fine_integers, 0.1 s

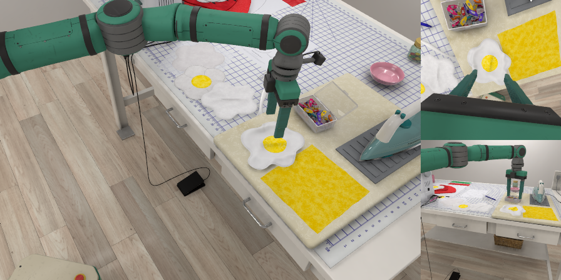R 316 -758 1027, 1 -1 -100, -95 -33 0, 80. Camera -443 -712 1763, 66 11 -74, 20 -98 2
31604,-75805,102722,25552,-18232,172,7989

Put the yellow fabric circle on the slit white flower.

30408,-74555,106065,25573,-18254,14,7993
